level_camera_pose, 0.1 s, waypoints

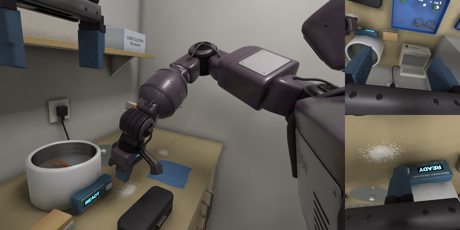R -118 328 484, -22 97 10, -39 1 -92, 0. L -142 6 243, 0 100 0, -39 0 -92, 94. Camera 415, 2 26 96, 100 -9 0
R470582371478597510461501408000 L464501311500600500461500408094

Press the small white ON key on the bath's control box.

R469594372478597510461501408000 L465501311
